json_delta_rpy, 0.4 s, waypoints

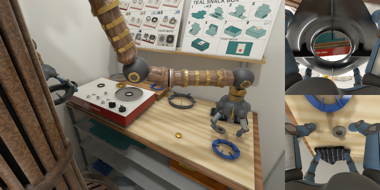R 263 -837 885, 26 -17 -95, 92 36 18, 126, tips 0 -73 179, 72 0 179, 0 72 179, -72 0 179. L 296 126 982, 14 -10 -98, -17 98 -12, 195, tips 0 126 167, 127 0 167, 0 -127 168, -127 0 168. Base. Camera -374 -473 1362, 88 11 -47, 12 -99 -1

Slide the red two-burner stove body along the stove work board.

{"right": {"position": {"x": -38.8, "y": 19.6, "z": -4.2}, "rotation": {"roll": 0.2, "pitch": 1.3, "yaw": 0.0}, "thumb": {"thumb_x": 0.0, "thumb_y": -0.7, "thumb_z": 0.3}, "index": {"index_x": 0.0, "index_y": -0.1, "index_z": 0.0}, "middle": {"middle_x": 0.4, "middle_y": 0.1, "middle_z": 0.0}, "ring": {"ring_x": -0.3, "ring_y": 0.0, "ring_z": 0.0}}, "left": {"position": {"x": -0.3, "y": -0.2, "z": 1.0}, "rotation": {"roll": -0.1, "pitch": -0.1, "yaw": 0.0}, "thumb": {"thumb_x": -5.0, "thumb_y": -42.0, "thumb_z": 11.0}, "index": {"index_x": -66.1, "index_y": -0.1, "index_z": 13.0}, "middle": {"middle_x": 1.2, "middle_y": 66.0, "middle_z": 13.0}, "ring": {"ring_x": 62.9, "ring_y": -0.9, "ring_z": 13.0}}, "base": {"forward": 0.1, "left": -0.1, "turn_left": 0.0}}
